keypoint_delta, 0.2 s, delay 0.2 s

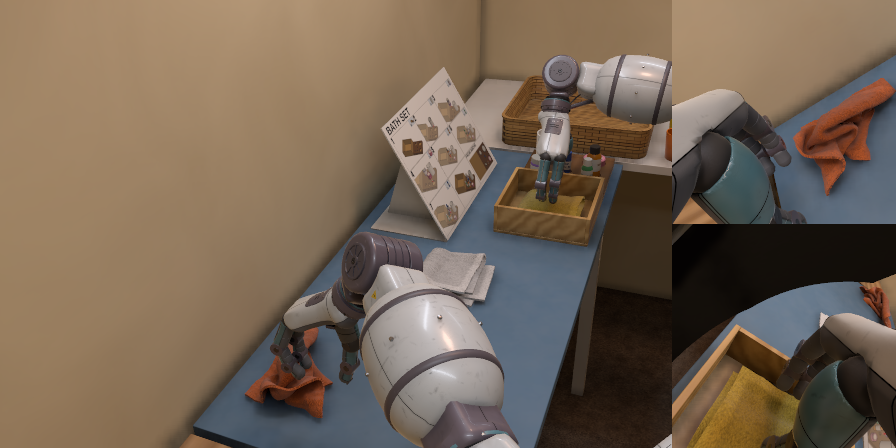R 432 804 1470, -1 100 0, -44 0 -90, 52, tips 21 21 153, 30 94 155, 6 94 154. L -80 753 854, 0 100 -1, 92 0 -40, 52, tips 21 -22 153, 30 -94 155, 6 -94 155. Camera 1693, -4 50 86, 100 8 0

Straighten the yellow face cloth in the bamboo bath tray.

R501536500498499497502499505t500500500i500499500m500501500 L500500500504500498496500502t500500500i500500500m500500500
